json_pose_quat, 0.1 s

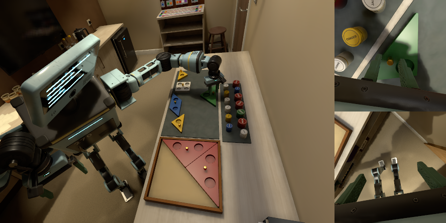R 413 -128 274, 0 0 -100, 0 -100 0, 110. L 316 745 53, 0 0 -100, -45 -89 0, 36. Base. Camera 850 71 767, -62 35 -70, 62 76 -17
{"right": {"position": [0.413, -0.128, 0.274], "rotation": [0.000, -1.000, 0.001, 0.000], "gripper": 0.110}, "left": {"position": [0.316, 0.745, 0.053], "rotation": [0.002, -0.973, 0.230, 0.000], "gripper": 0.036}, "base": [0.000, 0.000, 0.000]}

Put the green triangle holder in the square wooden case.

{"left": {"position": [0.316, 0.745, 0.048], "gripper": 0.000}}
